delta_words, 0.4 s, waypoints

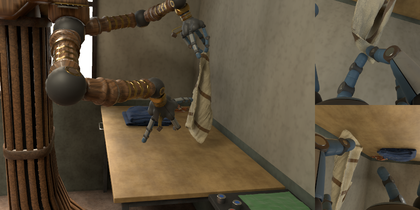R 81 434 1319, 28 69 67, -65 -38 66, 70, tips 0 -45 179, 145 0 158, 0 45 179, -146 0 157. L 247 114 1575, 54 84 -2, -79 51 35, 3, tips 0 9 179, 116 0 177, 0 -13 180, -115 0 177. Base. Camera 1484, 2 26 97, 100 -7 0

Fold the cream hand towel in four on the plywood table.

R right 18 down 2 away 10 tipaway 6 ccw 4 tipright 7 close 1t500500500i501500499m500500500r499500500 L left 3 up 17 away 1 ccw 3 tipright 2 close 3t500486492i500500500m500521487r500500500 B501501500
